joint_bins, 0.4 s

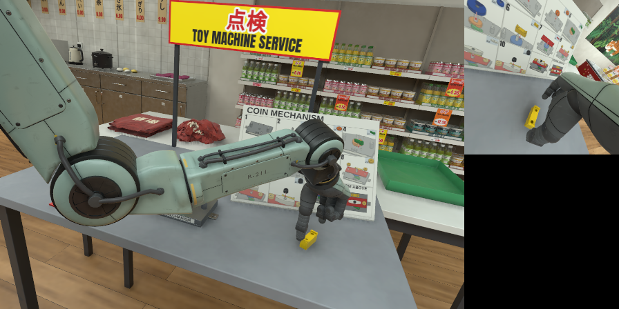R joints 67 20 84 17 -71 -27, 385 -537 54, 0 1 -100, 76 -65 0, 56, tips 20 5 149, 19 107 150, 8 52 90, -13 48 80. Torso joints 773. Base. Camera -176 -342 419, 94 2 -35, 6 -99 10

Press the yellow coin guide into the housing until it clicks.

128 127 116 131 139 117 100 128 135 128 129 121 128 128 128 128 128 128 128 128 128 128 128
